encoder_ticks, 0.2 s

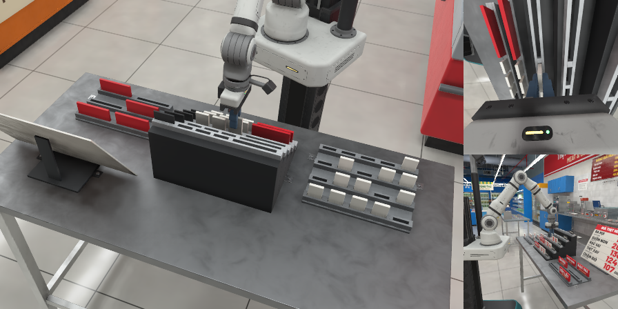R joints -20 32 107 0 41 91, 545 179 139, 0 0 -100, 94 34 0, 7. Torso joints 533. Base. Camera 1303 768 957, -56 -44 -70, -64 77 3
1817,2410,3263,2045,2517,3083,7,533,0,0,2048

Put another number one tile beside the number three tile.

1817,2420,3266,2045,2504,3083,0,533,0,0,2048
